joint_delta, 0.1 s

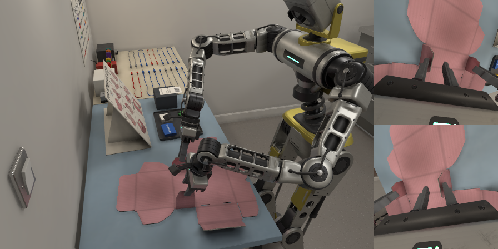R joints 86 22 -112 89 68 -46 92, 516 -19 74, 34 27 -90, -17 -93 -34, 34. L joints 42 27 -38 82 57 -80 22, 544 145 74, 22 -37 -90, -17 -93 34, 34. Torso joints 451. Base. Camera 744 889 789, -23 -82 -52, -96 29 -3

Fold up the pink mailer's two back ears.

R472466516427580507415488 L521463480441505482484488 B500500500
